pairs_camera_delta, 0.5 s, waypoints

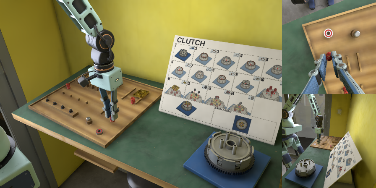R -107 69 906, 6 84 55, -81 -28 51, 16. Base. Camera 610, -6 -84 -54

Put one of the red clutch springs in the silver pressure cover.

position x=+52 y=-36 z=-57 rotation rx=+0.5 ry=+5.4 rz=+3.7 grip=-6 | base forward=+0 left=+0 turn_left=+0.0
